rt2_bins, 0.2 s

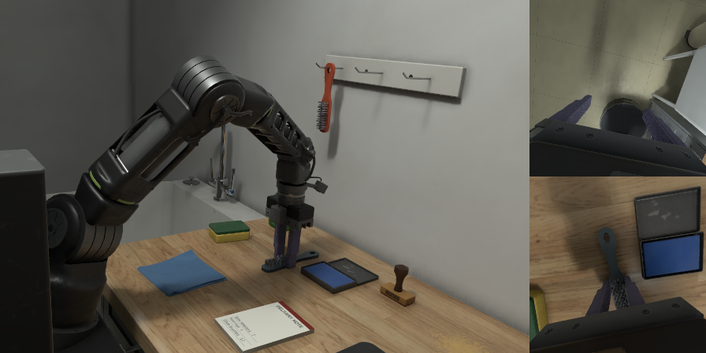R 75 -663 14, 0 0 -100, -100 -8 0, 30. L 549 197 158, 0 0 -100, 0 -100 0, 110. Camera -697 0 492, 77 -58 -27, -58 -81 8

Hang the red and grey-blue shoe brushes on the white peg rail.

0 128 128 143 127 128 128 254 128 128 128 128 128 128 0
